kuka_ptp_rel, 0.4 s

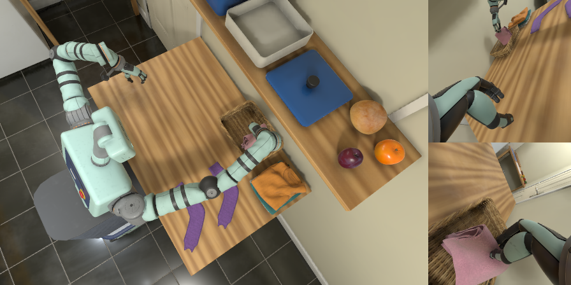R joints 111 45 -37 35 125 -109 -43, 760 -209 137, 32 -6 -95, 5 100 -4, 5, tips 11 29 105, 18 46 106, 2 47 106. L joints 24 97 43 130 140 -100 55, 425 275 161, 0 0 -100, -86 51 0, 34, tips 12 -16 104, 18 -63 105, 3 -63 105. Torso joints 66. Base. Camera 311 -405 1221, 23 22 -95, 84 -54 8

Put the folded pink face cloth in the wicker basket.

R: PTP_REL {A1 -2.74, A2 -1.84, A3 0.19, A4 0.59, A5 -2.67, A6 4.38, A7 -2.35}
R: GRIP(0.0)
L: GRIP(34.4)
